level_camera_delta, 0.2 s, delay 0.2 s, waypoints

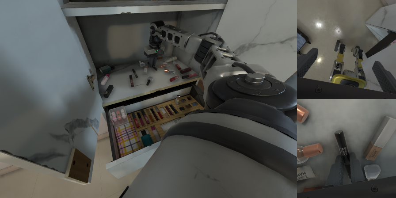R 25 322 641, -9 98 16, -87 0 -49, 14. L -371 44 13, 1 100 1, 57 -2 82, 110. Base. Head -50 45. Camera 1314, 0 71 71, 100 0 0

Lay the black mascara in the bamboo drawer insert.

R528474469498515492496 L500500500499501501500 B500500500 E501500
